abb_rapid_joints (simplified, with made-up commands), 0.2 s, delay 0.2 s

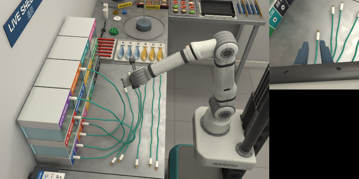R joints -9 7 114 -49 53 96, 551 -59 150, 33 -55 -76, -86 -51 0, 24. Torso joints 377. Base. Camera 423 950 1181, 6 -68 -73, -99 -10 1
MoveAbsJ [-8.8,6.8,114.3,-48.5,52.9,96.3], v10, fine, tool0;
g_MoveTo 23.9;
Set_torso [376.8];
Set_base [0.0,0.0,0.0];

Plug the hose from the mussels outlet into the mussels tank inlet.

MoveAbsJ [-3.9,15.9,117.1,-56.6,45.7,108.5], v300, fine, tool0;
